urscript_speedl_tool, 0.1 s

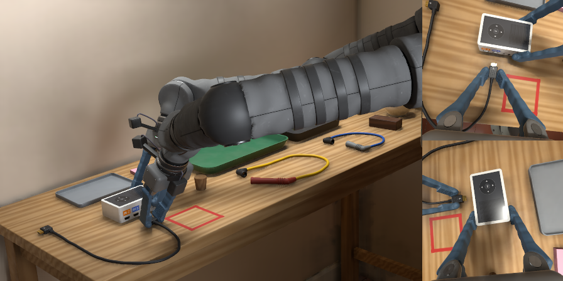R -192 637 1540, -36 87 -34, -68 0 73, 74. L -168 641 1426, -34 87 36, 73 0 68, 19. Camera 663, -2 31 95, 100 6 0

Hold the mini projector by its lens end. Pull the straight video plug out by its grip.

speedl(in_tool([0.000, 0.000, 0.000, 0.00, 0.00, 0.00]), a=5) # right
rq_move(55) # right
speedl(in_tool([0.010, 0.051, -0.075, -0.17, -0.04, 0.32]), a=5) # left
rq_move(255) # left
